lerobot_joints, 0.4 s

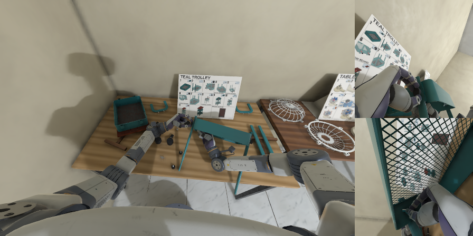R joints 53 36 -115 87 -81 -69 -95, 538 -76 135, 37 81 45, 92 -28 -26, 0, tips 14 40 124, 16 53 126, 6 45 63, -11 43 56, -22 41 51. L joints 23 8 -25 61 129 -58 -37, 552 -32 146, -28 -96 0, -89 26 -36, 15, tips 16 -32 124, 23 -62 125, 6 -61 125, -10 -43 56, -22 -42 51. Torso joints 691. Base. Head 5 49. Camera 127 6 679, 65 5 -76, 8 -100 0
{"right_j1.pos": 52.5, "right_j2.pos": 35.6, "right_j3.pos": -115.3, "right_j4.pos": 86.7, "right_j5.pos": -80.7, "right_j6.pos": -69.0, "right_j7.pos": -94.5, "right_grip.pos": 0, "right_thumb_x.pos": 14.4, "right_thumb_y.pos": 40.0, "right_thumb_z.pos": 123.6, "right_index_x.pos": 16.4, "right_index_y.pos": 52.7, "right_index_z.pos": 125.7, "right_middle_x.pos": 6.3, "right_middle_y.pos": 44.6, "right_middle_z.pos": 63.3, "right_ring_x.pos": -10.5, "right_ring_y.pos": 42.6, "right_ring_z.pos": 56.2, "right_little_x.pos": -22.0, "right_little_y.pos": 41.4, "right_little_z.pos": 51.0, "left_j1.pos": 23.2, "left_j2.pos": 8.5, "left_j3.pos": -24.6, "left_j4.pos": 61.3, "left_j5.pos": 128.6, "left_j6.pos": -58.4, "left_j7.pos": -37.3, "left_grip.pos": 15, "left_thumb_x.pos": 15.8, "left_thumb_y.pos": -31.6, "left_thumb_z.pos": 124.1, "left_index_x.pos": 23.4, "left_index_y.pos": -61.9, "left_index_z.pos": 124.9, "left_middle_x.pos": 6.0, "left_middle_y.pos": -60.8, "left_middle_z.pos": 125.3, "left_ring_x.pos": -9.8, "left_ring_y.pos": -42.8, "left_ring_z.pos": 56.0, "left_little_x.pos": -21.7, "left_little_y.pos": -42.1, "left_little_z.pos": 50.5, "t1.pos": 690.8, "forward.pos": 0.0, "left.pos": 0.0, "turn_left.pos": 0.0, "pan.pos": 4.7, "tilt.pos": 49.2}

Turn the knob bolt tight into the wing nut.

{"right_j1.pos": 52.5, "right_j2.pos": 35.7, "right_j3.pos": -115.3, "right_j4.pos": 86.8, "right_j5.pos": -80.7, "right_j6.pos": -69.0, "right_j7.pos": -94.6, "right_grip.pos": 0, "right_thumb_x.pos": 17.4, "right_thumb_y.pos": 45.0, "right_thumb_z.pos": 121.9, "right_index_x.pos": 17.6, "right_index_y.pos": 43.7, "right_index_z.pos": 123.0, "right_middle_x.pos": 6.3, "right_middle_y.pos": 45.1, "right_middle_z.pos": 62.7, "right_ring_x.pos": -10.4, "right_ring_y.pos": 43.6, "right_ring_z.pos": 55.3, "right_little_x.pos": -21.3, "right_little_y.pos": 41.6, "right_little_z.pos": 51.6, "left_j1.pos": 23.2, "left_j2.pos": 9.9, "left_j3.pos": -26.4, "left_j4.pos": 63.5, "left_j5.pos": 127.4, "left_j6.pos": -55.7, "left_j7.pos": -31.3, "left_grip.pos": 19, "left_thumb_x.pos": 15.5, "left_thumb_y.pos": -28.8, "left_thumb_z.pos": 124.4, "left_index_x.pos": 23.7, "left_index_y.pos": -64.9, "left_index_z.pos": 125.0, "left_middle_x.pos": 5.9, "left_middle_y.pos": -63.5, "left_middle_z.pos": 125.3, "left_ring_x.pos": -10.0, "left_ring_y.pos": -42.7, "left_ring_z.pos": 56.0, "left_little_x.pos": -21.2, "left_little_y.pos": -41.7, "left_little_z.pos": 50.9, "t1.pos": 690.9, "forward.pos": 0.0, "left.pos": 0.0, "turn_left.pos": 0.0, "pan.pos": 4.7, "tilt.pos": 49.2}
